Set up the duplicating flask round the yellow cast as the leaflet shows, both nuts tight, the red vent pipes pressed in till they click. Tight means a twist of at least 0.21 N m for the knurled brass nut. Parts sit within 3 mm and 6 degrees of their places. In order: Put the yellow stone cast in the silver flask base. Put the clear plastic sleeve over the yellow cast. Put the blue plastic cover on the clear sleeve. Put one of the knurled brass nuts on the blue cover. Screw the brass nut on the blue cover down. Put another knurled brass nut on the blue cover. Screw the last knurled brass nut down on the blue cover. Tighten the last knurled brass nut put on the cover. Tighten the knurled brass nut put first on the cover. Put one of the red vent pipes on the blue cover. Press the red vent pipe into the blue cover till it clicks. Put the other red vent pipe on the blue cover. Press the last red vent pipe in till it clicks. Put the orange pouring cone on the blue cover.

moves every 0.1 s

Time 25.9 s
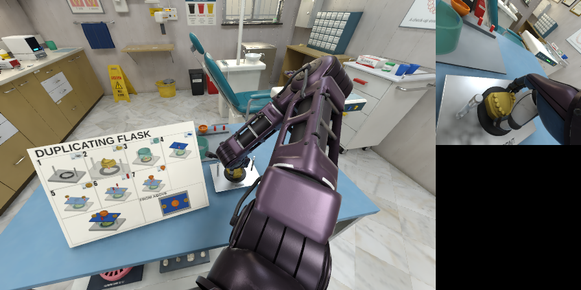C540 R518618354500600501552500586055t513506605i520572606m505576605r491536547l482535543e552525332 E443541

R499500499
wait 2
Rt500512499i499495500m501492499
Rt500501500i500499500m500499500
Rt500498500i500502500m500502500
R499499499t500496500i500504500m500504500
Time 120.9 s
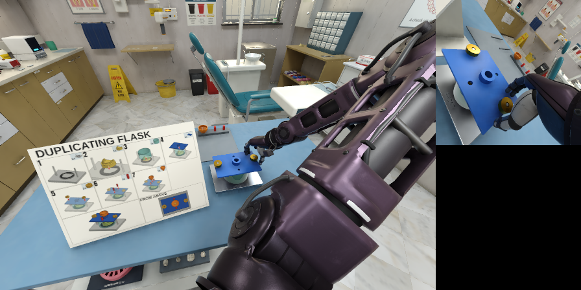C540 R534604357499600500442500581055t512505604i520574605m505573605r492535551l482534546e569507305 E443541

Rr500499504l501499503
Rt500501500r500499504
hold
Rl500500501
R499498500
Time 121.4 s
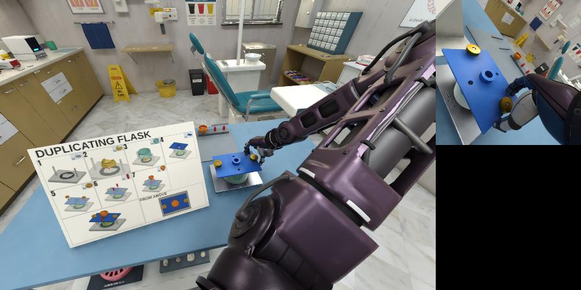C540 R535604357499600500442500581055t512505604i520573606m505573605r492534555l482533549e569507305 E443541

R499496500l500500501
R499490499500498500500
R498483499500496499500
R497480499500491499500
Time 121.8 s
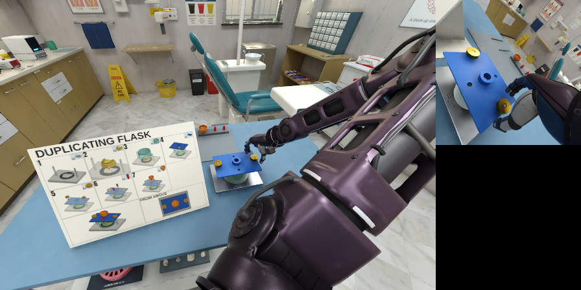C540 R535600357499600500440500580055t512505604i520573606m505573605r492534555l482533550e572507301 E443541

R496481499500486499500
R493488499500482500500
R489494498500481500500
R484499497500480500500
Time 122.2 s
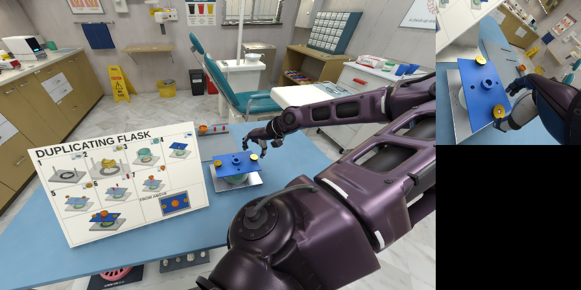C540 R533595357500600500426500567055t512505604i520573606m505573605r492534555l482533550e582518295 E443541

R482501497500480500500
R483501497500479500500
R484501497500479500500
R483501496500479500500e499518515
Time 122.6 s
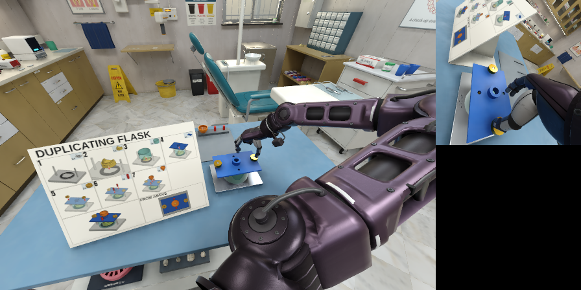C540 R526595356500600500409500541055t512505604i520573606m505573605r492534555l482533550e584527298 E443541

R483501496500480500500e497513515
R483501497500480500500
R484501497500480500500
R484501497500480500500
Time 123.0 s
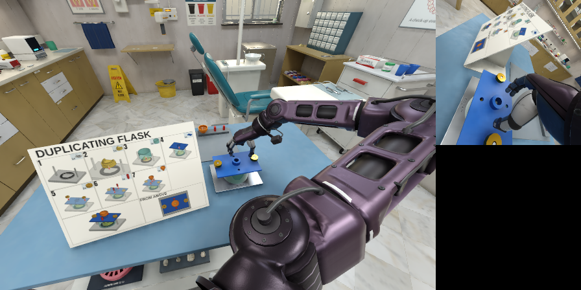C540 R520596354500600500401500514055t512505604i520573606m505573605r492534555l482533550e583533304 E443541

R484501496500480500500
R483501496500480500500
R483501497500480499500
R483502497500479499500
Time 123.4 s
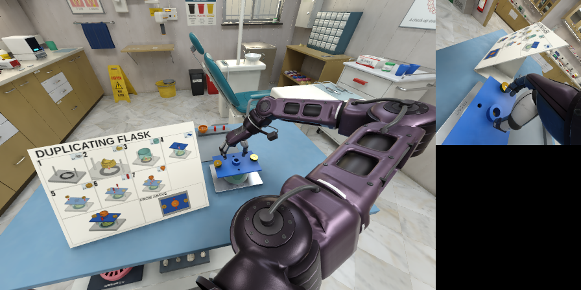C540 R514596353500600500401500486055t512505604i520573606m505573605r492534555l482533550e580537311 E443541

R484502497500480500500
R484501496500480500500
R484500496500480500500
R484501496500480500500
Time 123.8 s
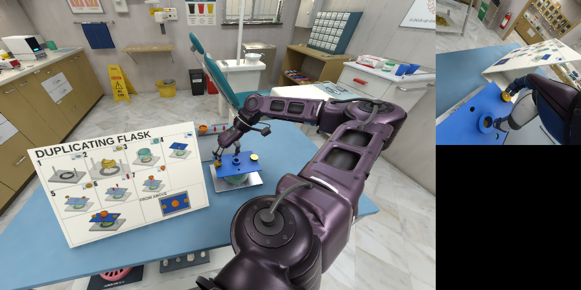C540 R508597352500600500409500460055t512505604i520573606m505573605r492534555l482533550e575541319 E443541

R484501497500480500500
R484501497500480500500
R485501497500481500500
R488501497500485500500
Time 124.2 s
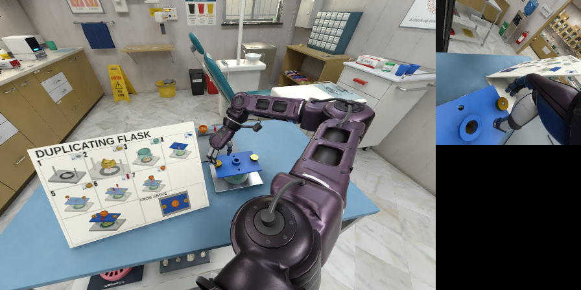C540 R502597351500600500423500436055t512505604i520573606m505573605r492534555l482533550e568544326 E443541

R491501497500489499500
R495500498500494499500
hold
hold
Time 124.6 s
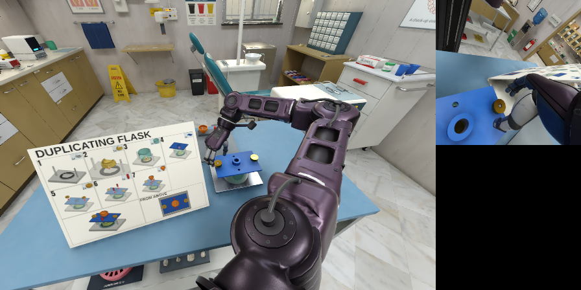C540 R500598350500600500430500428055t512505604i520573606m505573605r492534555l482533550e565546328 E443541

R499500499
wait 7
R500499499
hold
hold
hold
R500506498t500506500i500496500m500495500
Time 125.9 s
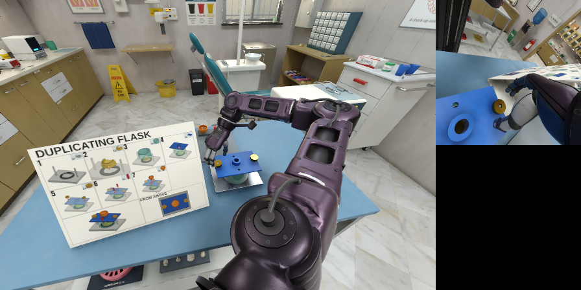C540 R500598350500600500430500429055t512506604i520573606m505573605r492534555l482533550e565546328 E443541

R500512498
R500510498m500495500
Rt500505500i500496500m500495500
R499500499t500504500i500496500m500495500
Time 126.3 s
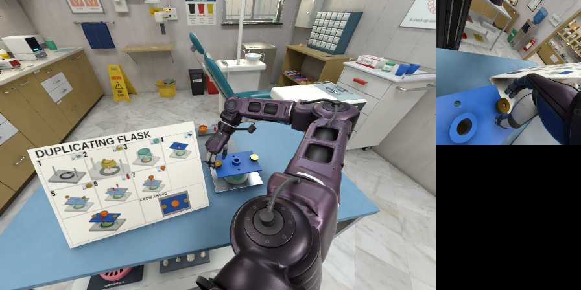C540 R500601350500600500430500429042t513512604i519568606m505566605r492534555l482533550e565546328 E443541

R499501499t500504500i500495500m500495500
R499505499t500504500i500495500m500495500
R499509499t500504500i500494500m500495500
Rt500504500i500494500m500495500
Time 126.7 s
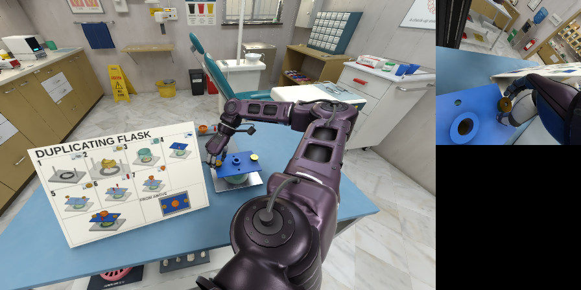C540 R500603350500600500430500429032t513516604i519562606m505561605r492534555l482533550e565546329 E443541

R500503500t500504500i500494500m500495500
Rt500504500i500494500m500499500
R500500499t500504500i500494499
Rt500504500i500499499
Rt500506499i500495499m500495499
Rt502518495i499489497m500489496r500500498l500500498
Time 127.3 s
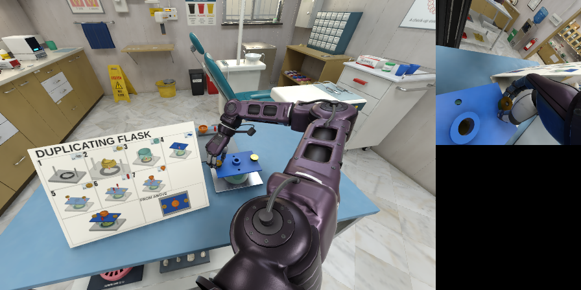C540 R500604350500600500430500429024t512521605i520557606m505559606r492534555l482533550e565546329 E443541

Rt503528489i498483495m499483494
Rr500500497l501500498
R500500500500501500500t502521493i498488497m499488496l501500498
R499500500500510500500i498488496r500500498
R499500500500520500500r500500498l500500498
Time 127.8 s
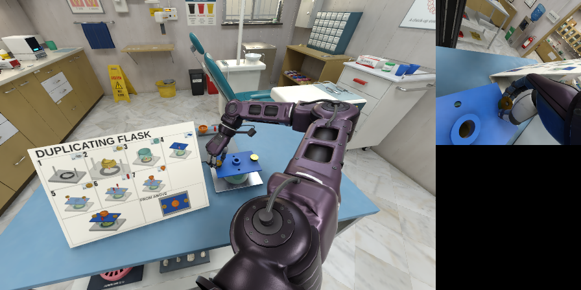C540 R500604350501600500424500435022t512522604i521556605m504557606r492534552l483533547e565546328 E443541

R499500500500527500500t503524491i498486495m500487494r500500498l500500498
R499500500500528500500t505527490i497485495m500485494r500500498
R499500500501528500500t507529487i497484494m500484492r500500498l500501498
R499499500501527500500m500484493r500501498
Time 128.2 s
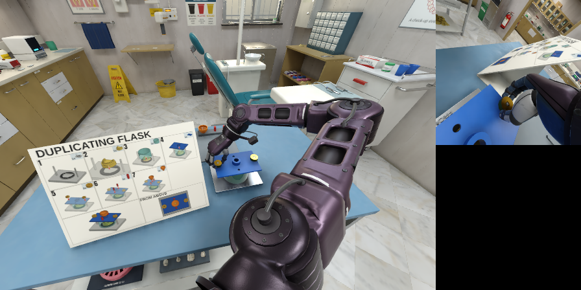C540 R500604350501600500406501466021t509523604i521555605m505558605r492533549l482533544e571542323 E443541

R499499501500521500500t508529487
R499499501500515500500t509529488l500501499
R499499501500511500500
R499499501501510500500m499483493r499501499
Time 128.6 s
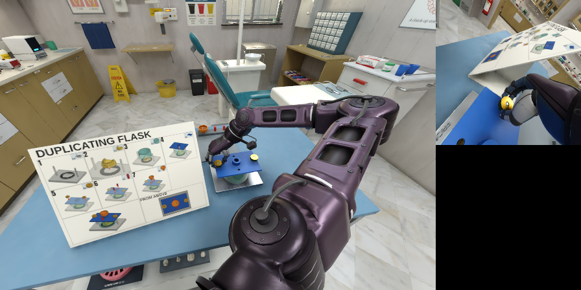C540 R500604350501600499401500484021t510522604i521555605m506558605r492534548l482534543e573539320 E443541

R499499501501510500500
R500499501501510500500t510530487l500501499
R500499501500510500500
R500499501500510500500
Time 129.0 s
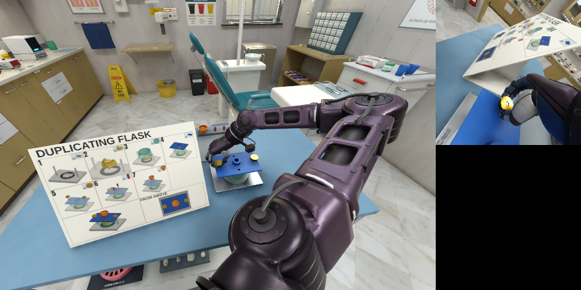C540 R500604350500600499400500498021t510522604i522555605m506558605r491535547l482535543e575537318 E443541

R500499501500510500500
R500499501501510500500
R500500501501510500500t510530487i496483494r500501499
R500500501500510500500
